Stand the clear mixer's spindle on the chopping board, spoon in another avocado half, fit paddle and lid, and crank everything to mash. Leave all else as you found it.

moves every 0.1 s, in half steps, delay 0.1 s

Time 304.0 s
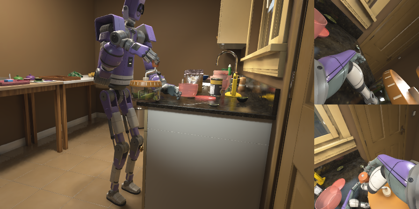C511 R497495525566564539550500414026t515526623i525567625m506567625r490543556e418521565 L513536526462519409408500539096t514517620i521391621m504388620r487385617e491520651

Lt501516495i500488497m500494500r500501501
Lt500531492i501481495m500490498r500501500
Lt500535489
hold
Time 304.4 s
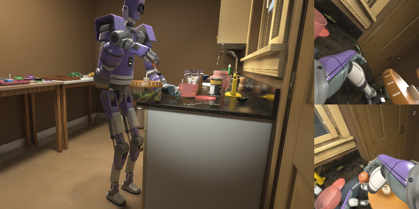C511 R496495525566565539550500414026t515526623i525567625m506567625r490543556e418521565 L513536526462519410408500539095t515504623i521396623m504391623r487385617e492520651

Lt502502498r500499500
Lt502495503
Lt501493504
Rt504539483i496479493 Lt500495502
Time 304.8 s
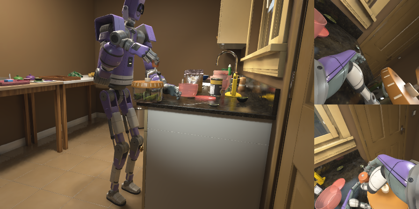C511 R496496525566565539550500414026t515526623i525567625m506567625r490543556e418521565 L513536526462519409408500539096t517526616i521387620m504386621r487385617e491520651

L502496508t498501498i500495496m500495496r500495497
L508490521t499502497
R502496501 L512480535503502495500t496503498i500495497r500496497e539504541
R502496501500498500500 L513466545508508486500t499501499e567496555
